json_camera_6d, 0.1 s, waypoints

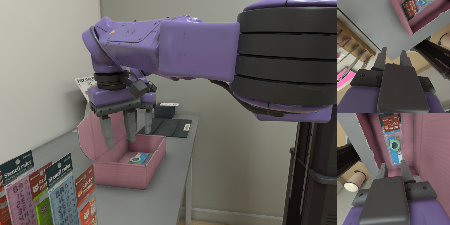R -94 56 777, 0 99 17, -98 -4 21, 39. L -109 59 518, 4 93 37, 83 -23 50, 40. Base. Camera 358, -1 -97 -23
{"right": {"position": [-0.094, 0.056, 0.777], "rotation": [-0.218, 0.167, -0.962, -0.976, -0.041, 0.214], "gripper": 0.039}, "left": {"position": [-0.109, 0.059, 0.518], "rotation": [-0.549, -0.285, 0.786, 0.835, -0.232, 0.499], "gripper": 0.040}, "base": [0.000, 0.000, 0.000]}

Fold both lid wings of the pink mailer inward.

{"right": {"position": [-0.074, -0.020, 0.849], "rotation": [-0.222, -0.014, -0.975, -0.975, -0.023, 0.223], "gripper": 0.035}, "left": {"position": [-0.140, 0.029, 0.529], "rotation": [-0.225, -0.447, 0.866, 0.973, -0.145, 0.179], "gripper": 0.032}, "base": [0.000, 0.000, 0.000]}
